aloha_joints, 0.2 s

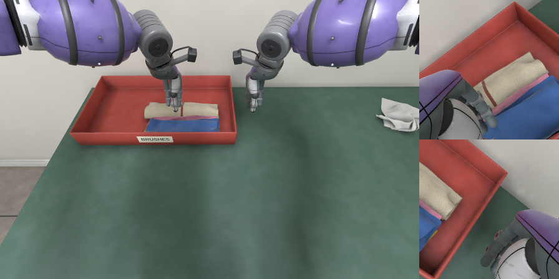R joints 122 30 -119 86 85 -59 57, 555 -129 155, -34 -4 -94, 94 0 -34, 16, tips 15 31 124, 21 63 125, 4 62 125, -13 63 122. L joints 121 28 -117 84 86 -59 59, 557 104 155, -34 0 -94, -94 0 34, 16, tips 15 -32 125, 21 -62 125, 4 -62 126, -13 -63 122. Torso joints 470. Base. Head 0 54. Camera 140 1 549, 59 0 -81, 0 -100 0
[2.108, 0.482, -2.048, 1.468, 1.501, -1.027, 1.037, 0.16, 0.015, -0.032, 0.125, 0.021, -0.062, 0.125, 0.004, -0.062, 0.126, -0.013, -0.063, 0.122, 2.132, 0.527, -2.082, 1.498, 1.492, -1.024, 0.997, 0.17, 0.015, 0.031, 0.124, 0.021, 0.063, 0.125, 0.004, 0.062, 0.125, -0.013, 0.063, 0.122, 0.470, 0.000, 0.000, 0.000, 0.001, 0.944]

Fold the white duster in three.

[2.107, 0.483, -2.048, 1.467, 1.501, -1.026, 1.036, 0.16, 0.015, -0.032, 0.125, 0.021, -0.063, 0.125, 0.004, -0.062, 0.126, -0.013, -0.063, 0.122, 2.131, 0.525, -2.082, 1.496, 1.492, -1.025, 0.997, 0.17, 0.015, 0.031, 0.124, 0.021, 0.062, 0.125, 0.004, 0.062, 0.125, -0.013, 0.063, 0.122, 0.470, 0.000, -0.032, 0.002, -0.001, 0.944]
